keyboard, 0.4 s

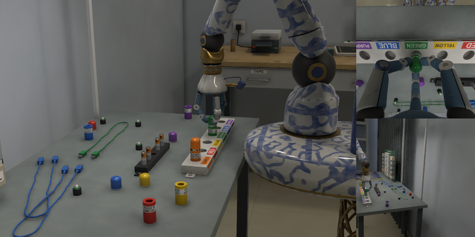R 101 413 1414, 1 100 1, -72 1 -69, 20, tips 0 -17 144, 15 10 144, -16 9 143. Base. Camera 489, -1 28 96, 100 2 0

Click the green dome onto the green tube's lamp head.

> r20 z3
